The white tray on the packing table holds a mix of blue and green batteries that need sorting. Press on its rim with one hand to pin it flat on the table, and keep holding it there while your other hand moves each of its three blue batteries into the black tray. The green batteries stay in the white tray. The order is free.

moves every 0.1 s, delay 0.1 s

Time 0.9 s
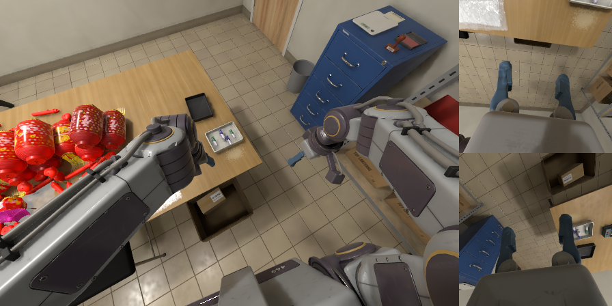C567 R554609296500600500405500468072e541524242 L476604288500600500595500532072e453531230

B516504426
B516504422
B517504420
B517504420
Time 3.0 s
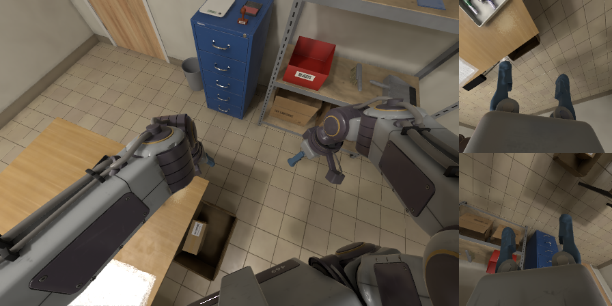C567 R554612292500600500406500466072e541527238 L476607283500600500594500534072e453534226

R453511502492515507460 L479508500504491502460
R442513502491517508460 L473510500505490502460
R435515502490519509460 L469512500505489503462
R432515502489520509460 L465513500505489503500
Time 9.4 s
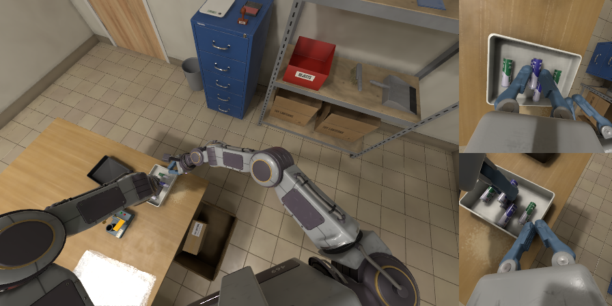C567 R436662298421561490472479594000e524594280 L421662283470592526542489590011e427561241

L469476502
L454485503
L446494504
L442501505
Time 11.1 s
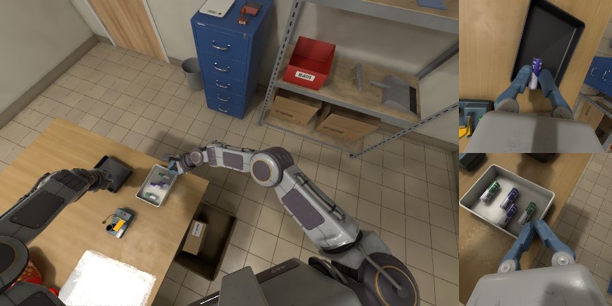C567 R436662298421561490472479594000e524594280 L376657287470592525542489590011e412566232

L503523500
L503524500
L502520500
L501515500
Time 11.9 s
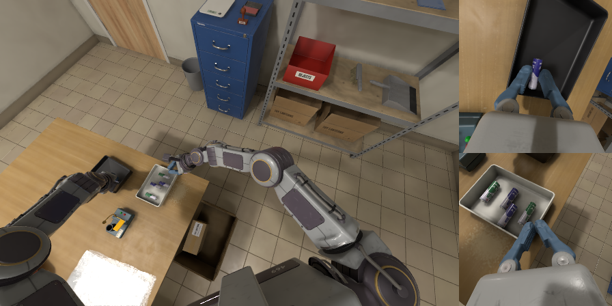C567 R436662298421561490472479594000e524594280 L377667287470592525542489590011e412573235

hold
hold
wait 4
L501501498
hold
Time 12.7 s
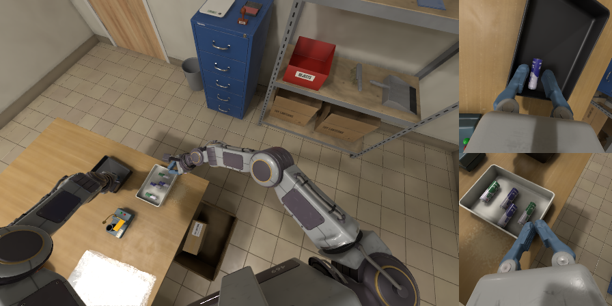C567 R436662298421561490472479594000e524594280 L377668287470592525542489590021e412574235

hold
hold
L500490500
L502479499
L512469499
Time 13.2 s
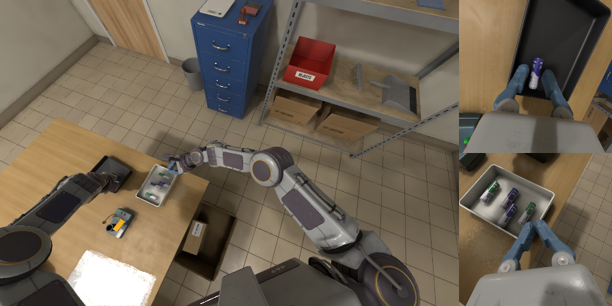C567 R436662298421561490472479594000e524594280 L377667287470592525542489590021e412573234

L525467497500500500505
L541476497e509472494
L552487496
L559497495
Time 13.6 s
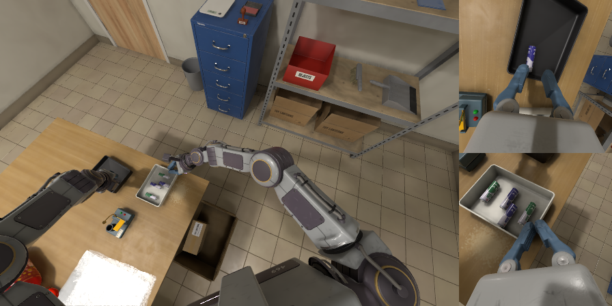C567 R436662298421561490472479594000e524594280 L384657287470592526542488590023e414563232

L562500495
L562502495
L559502495499500499500
L551502495
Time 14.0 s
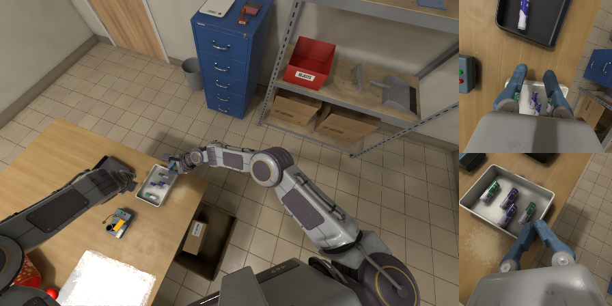C567 R436662298421561490472479594000e524594280 L403656285469592526542488590026e419558234

L541501496
L526501497
L513501498
hold
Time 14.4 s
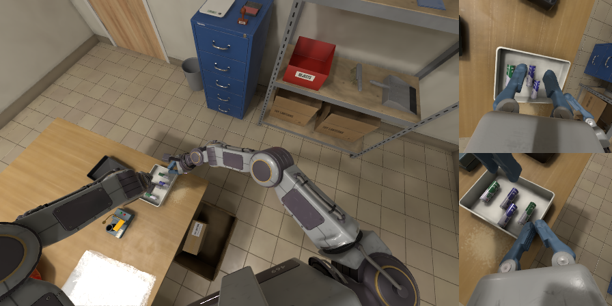C567 R436662298421561490472479594000e524594280 L418656284470592525542489590026e426557237

hold
hold
L500510500
L500519501
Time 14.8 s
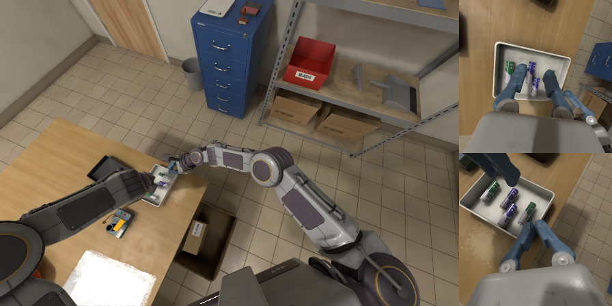C567 R436662298421561490472479594000e524594280 L419656284470592525542489590026e426557238

L501524500
L501523500
L501519499
L500515500
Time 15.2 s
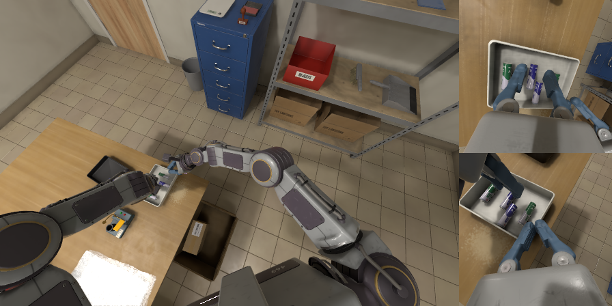C567 R436662298421561490472479594000e524594280 L419664284470592525541489590026e426562240

L501511499
L501507500
L501504499
hold
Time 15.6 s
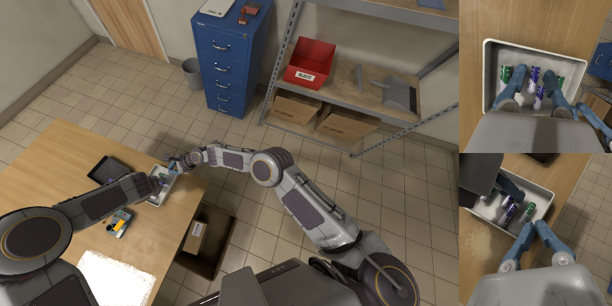C567 R436662298421561490472479594000e524594280 L419667284470592525542489590026e426565242

L500501499
L500501500500500500474
hold
hold
hold
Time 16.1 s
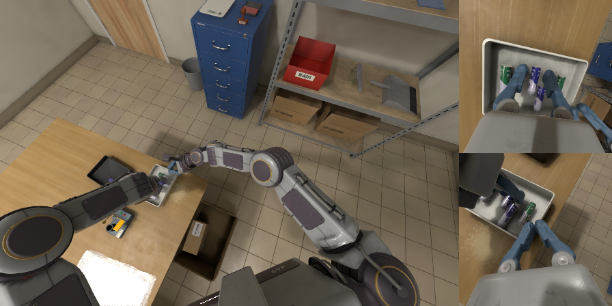C567 R436662298421561490472479594000e524594280 L419668284470592525541489590022e426565242

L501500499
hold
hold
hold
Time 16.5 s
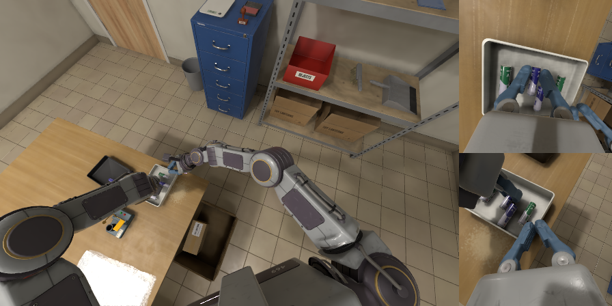C567 R436662298421561490472479594000e524594280 L419668284470592525542489590012e426565242

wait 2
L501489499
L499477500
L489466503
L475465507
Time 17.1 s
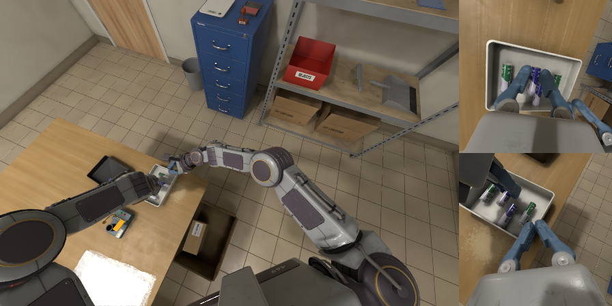C567 R436662298421561490472479594000e524594280 L419663284470592526542488590013e426563241

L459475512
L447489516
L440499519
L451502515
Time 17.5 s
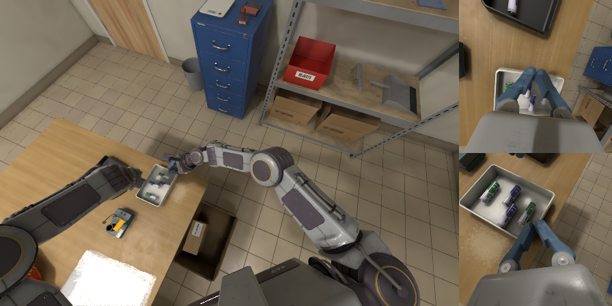C567 R436662298421561490472479594000e524594280 L405655289471592525541489590000e422558236

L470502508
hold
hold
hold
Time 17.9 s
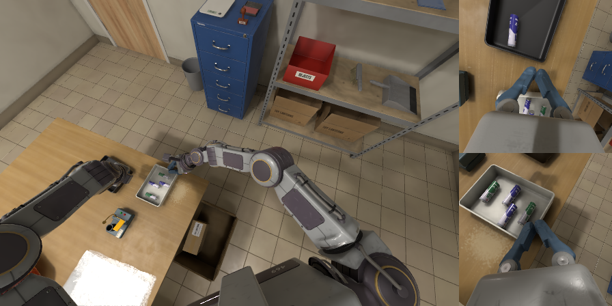C567 R436662298421561490472479594000e524594280 L395656292470592525542489590000e419562236

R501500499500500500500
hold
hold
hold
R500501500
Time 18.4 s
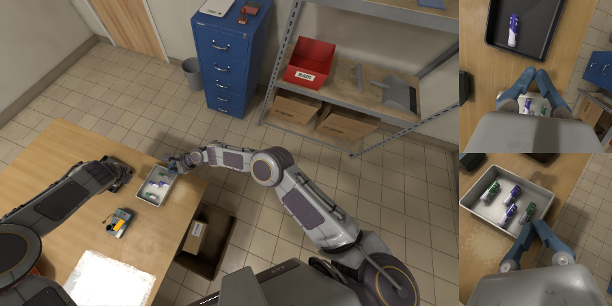C567 R436662298421561490472479594000e524594280 L395656292470592525542489590000e419562236

L501500499500500500526
R500502500 L511500496
R500504500 L523500493
R500505500 L540501488
L552501484
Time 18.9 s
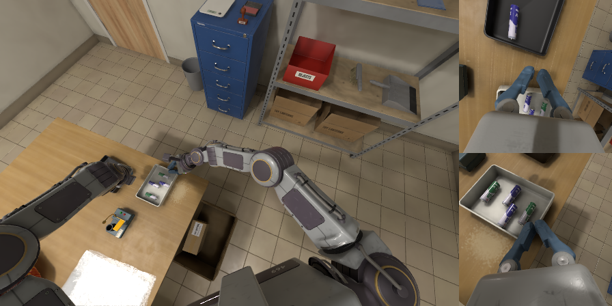C567 R436662298421561490472479594000e524594280 L399656290470592525542489590009e420561236

R500506500 L553501484
L546501486
L530501491
L516501495
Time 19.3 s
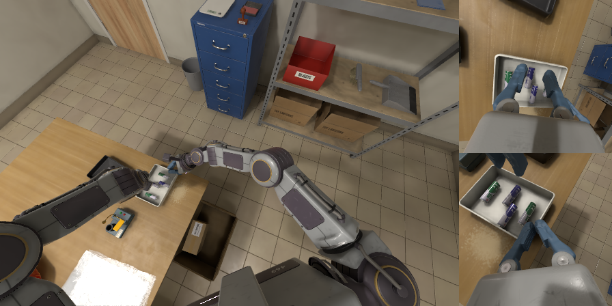C567 R436662298421560490472479594000e524594280 L416656285470592525542489590026e425557237

hold
hold
hold
L500509500
L500518500
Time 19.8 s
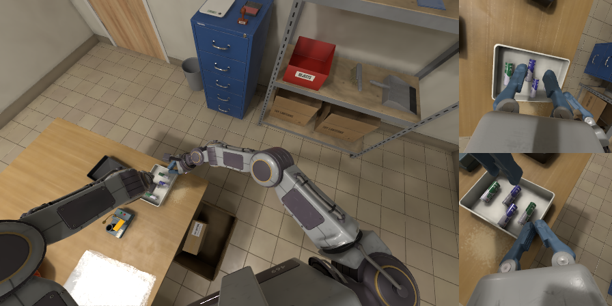C567 R436662298421560490472479594000e524594280 L418656285470592525542489590026e426557238

L500524500
L500523500
L500519500
L500515499
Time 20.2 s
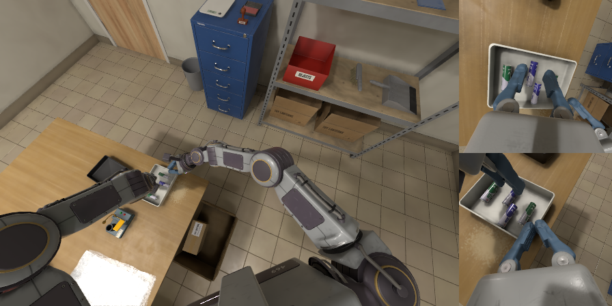C567 R436662298421560490472479594000e524594280 L418663285470592525541489590026e426562241

L500511500
L500507500
hold
L500502499
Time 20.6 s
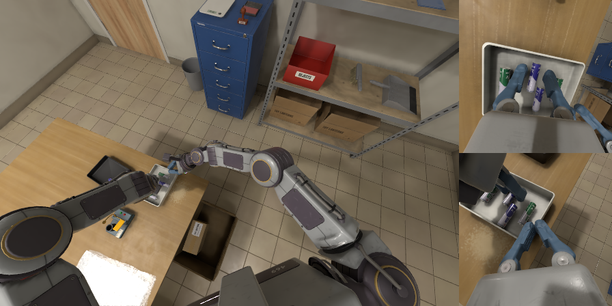C567 R436662298421560490472479594000e524594280 L418667285470592525542489590026e426565242

hold
L501500499500500500474
hold
hold
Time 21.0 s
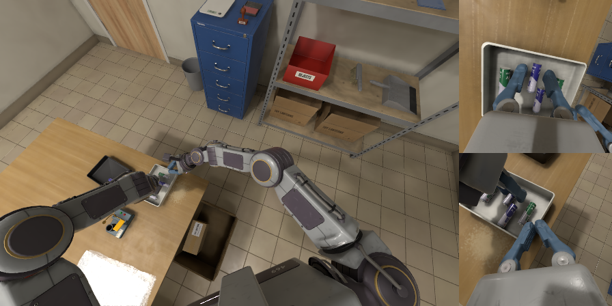C567 R436662298421560490472479594000e524594280 L418667285470592525542489590025e426565242

hold
hold
hold
hold
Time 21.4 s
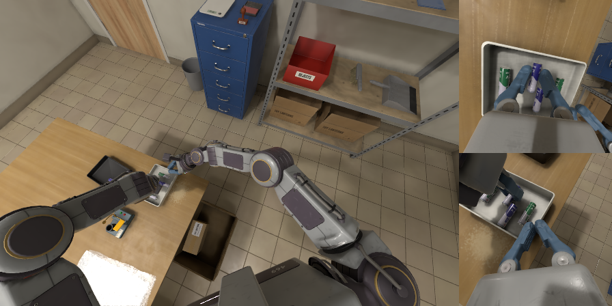C567 R436662299421560490472479594000e524594280 L418667285470592525542489590012e426565242

hold
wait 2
L500489499
L498477500
L488466503
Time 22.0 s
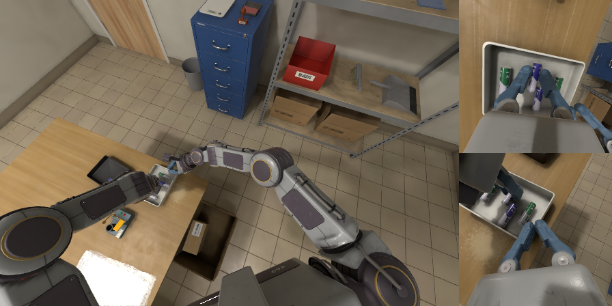C567 R436662299421560490472479594000e524594280 L418666285470592525542489590012e426565242

L476465507
L460475512
L448488516
L440498518
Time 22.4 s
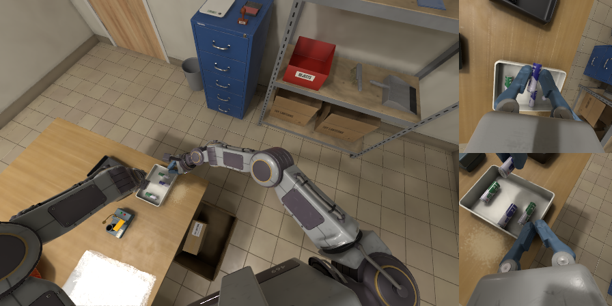C567 R436662299421560490472479594000e524594280 L409655288470592525542489590012e424558237

L438503519500500500500
L437504519
L439504518
L446504516
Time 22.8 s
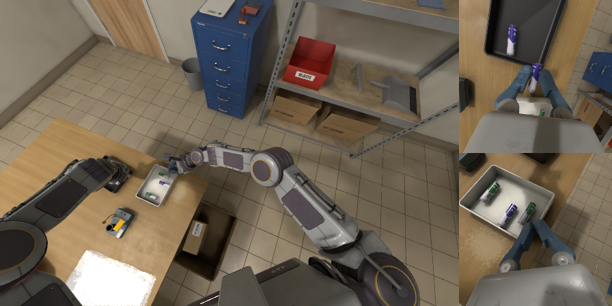C567 R436662299421560490472479594000e524594280 L389656294471593524541489590012e419564237

L456503513
L472502508
hold
hold
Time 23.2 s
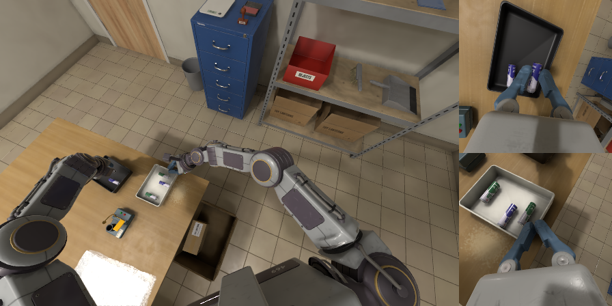C567 R436662299421560490472479594000e524594280 L375657298471592525541489590012e417574239

L499501500
L500501500
hold
hold
hold
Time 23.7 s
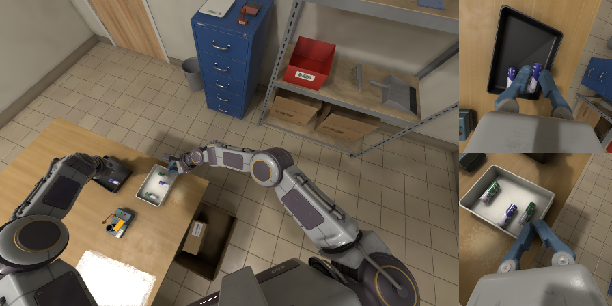C567 R436662299421560490472479594000e524594280 L374657299470592525541489590012e416575239

L501511499
L501521499
L501526499
L501523500
L500517500
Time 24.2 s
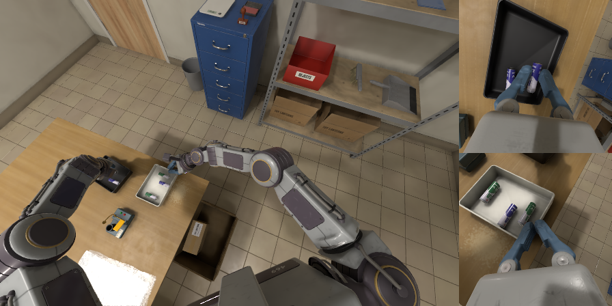C567 R436662299421560490472479594000e524594280 L374662299471592525541489590012e416578240

L500512499
L500508499
L501506499500500500510
hold
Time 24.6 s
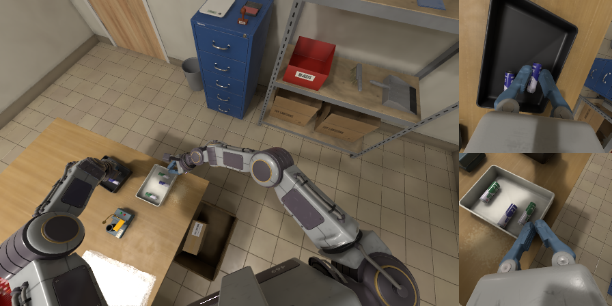C567 R436662299421560490472479594000e524594280 L374667299470592525541489590012e417582240

hold
hold
hold
hold
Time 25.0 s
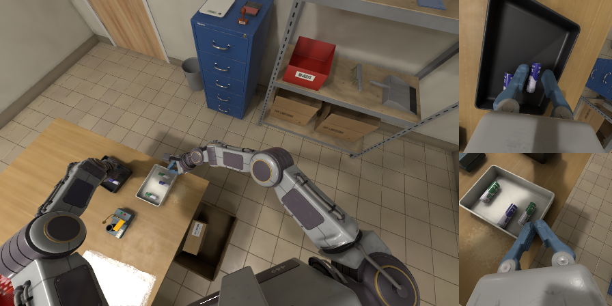C567 R436662299421560490472479594000e524594280 L374668299470592525541489590022e417583241

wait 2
L500488499
L503477498
L515468496
L530468492500500500496
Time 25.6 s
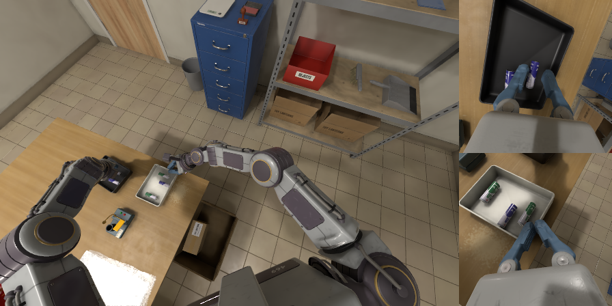C567 R436662299421560490472479594000e524594280 L375663298470592525541489590022e416580240

L546477488
L557488484
L563497482
L566501482
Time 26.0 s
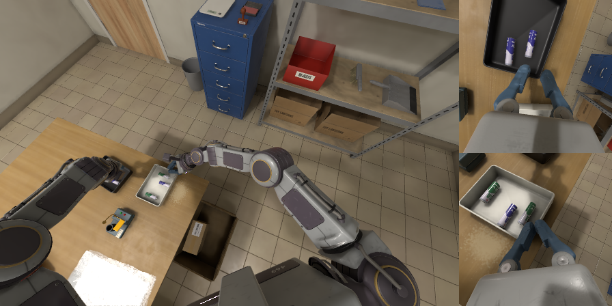C567 R436662299421560490472479594000e524594280 L389656295470592526542488590018e418566237

L567501482
L567501482
L566502482
L563502482
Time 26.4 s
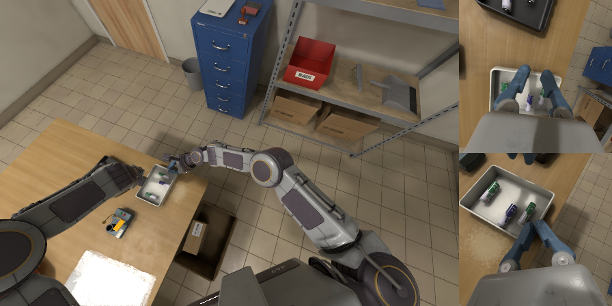C567 R436662299421560490472479594000e524595280 L411656289470592525542489590018e424559238

L554502485
L543502487
L527501492
L514501495
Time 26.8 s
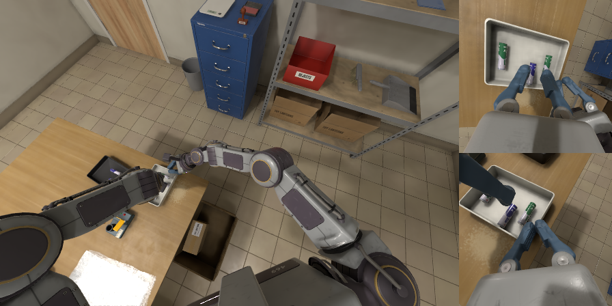C567 R436662299421560490472479594000e524595280 L429656284470592525542489590018e432556240

hold
hold
hold
L501510500
L501519501
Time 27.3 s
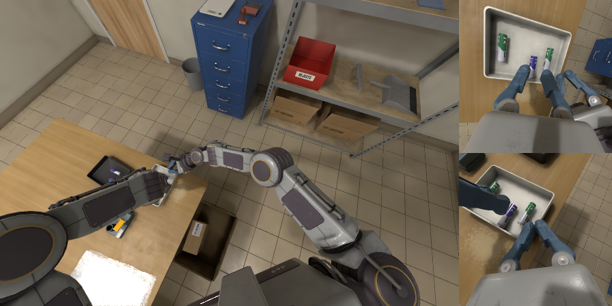C567 R436662299421560490472479594000e524594280 L431656284470592525541489590018e433556241

L501524500
L501523500
L501519499
L501515499
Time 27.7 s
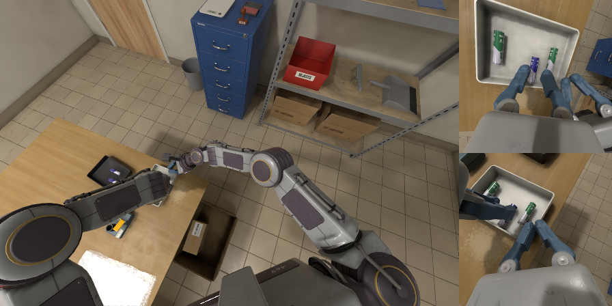C567 R436662299421560490472479594000e524594280 L431663284470592525541489590018e434561244

L500511499
L500507499
hold
L501502499
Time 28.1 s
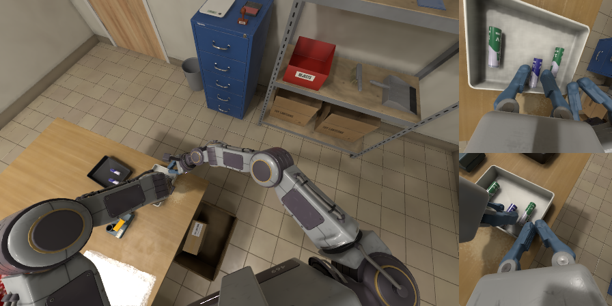C567 R436662299421560490472479594000e524594280 L431667284470592525541489590018e434564245

hold
L501501499500500500482
hold
hold
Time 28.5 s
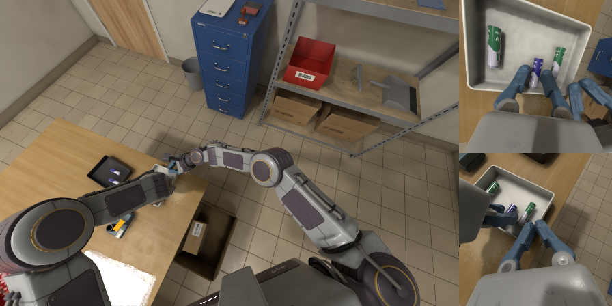C567 R436662299421560490472479594000e524594280 L431668284470592525541489590017e434565246

hold
hold
hold
hold
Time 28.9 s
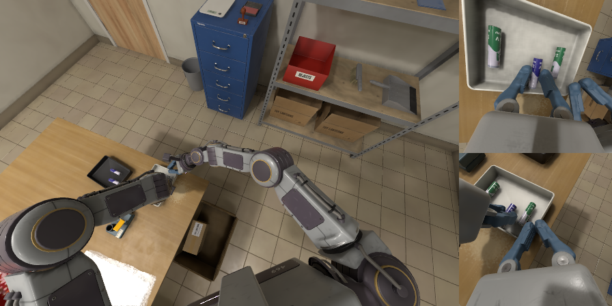C567 R436662299421560490472479594000e524594280 L431668284470592525541489590012e434565246

hold
L501488500
L499476500e494483490
L488466502e489476483
L474464504
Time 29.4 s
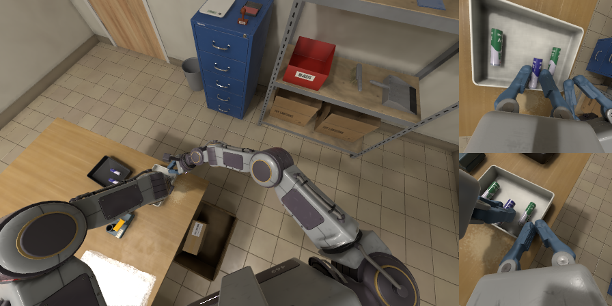C567 R436662299421560490472479594000e524595280 L430663284470592525542489590012e433562244

L457475507
L445488509
L438498510
L436502511
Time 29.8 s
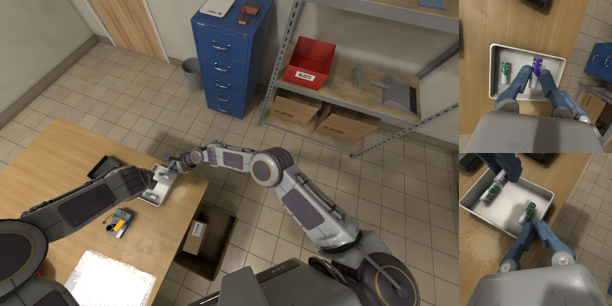C567 R436662299421560490472479594000e524594280 L416655287471592525541489590012e427557238

L435503511
L434503511
L434503511
L434503511
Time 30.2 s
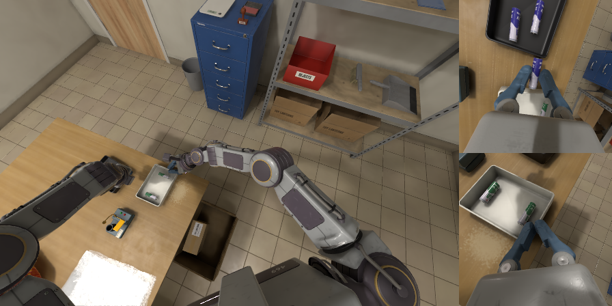C567 R436662299421560490472479594000e524594280 L394656291471592524541489590012e419562236

L435503511
L436503510
L444502509
L455502507
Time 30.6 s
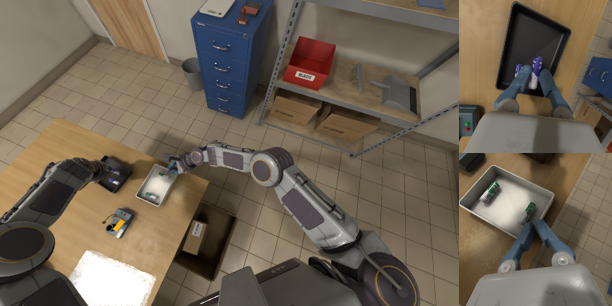C567 R436662299421560490472479594000e524594280 L372657295471593524541489590012e415571236

L472501505
hold
L496501501
hold
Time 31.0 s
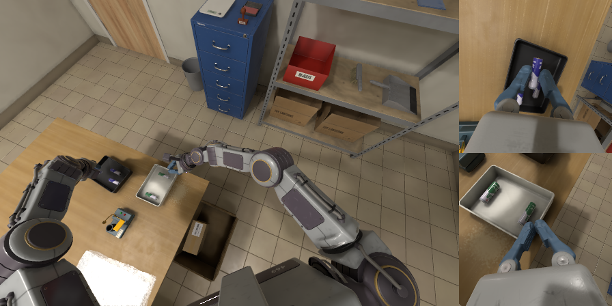C567 R436662299421560490472479594000e524594280 L363657297470592525542489590012e413580237

hold
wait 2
L501511499
L501521499
L501526499
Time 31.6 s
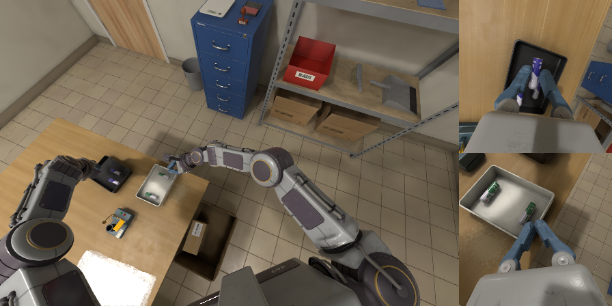C567 R436662299421560490472479594000e524594280 L362657297470592525541489590012e413581238

L501523499
L500517499
L500513499
L501509500
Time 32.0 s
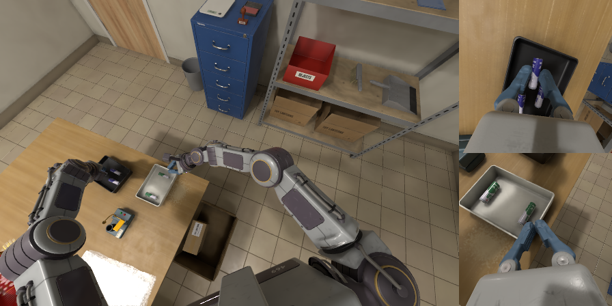C567 R436662299421560490472479594000e524594280 L362665297470592525541489590012e414588238

L501506500500500500510
L501503499500500500509
hold
hold
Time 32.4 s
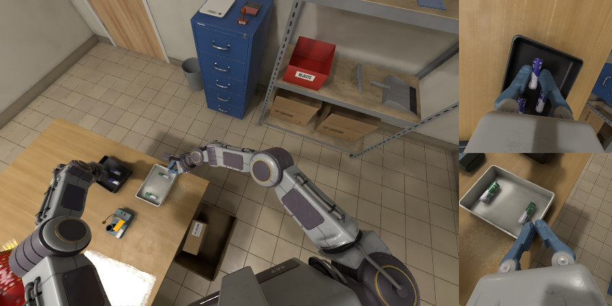C567 R436662299421560490472479594000e524594280 L362667297470592525541489590013e414590239

hold
hold
hold
hold
R501497498 L501494499
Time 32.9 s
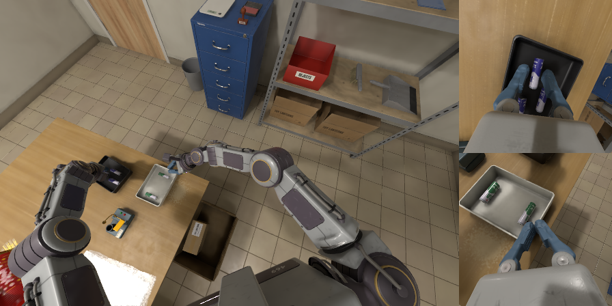C567 R436662299421560490472479594000e524594280 L362667297470592525541489590021e414590239

R502488498 L501485499
R502473498 L501473499
R503461499500500500540 L501465500500500500540
R509455499500500500540 L502459498500500500540
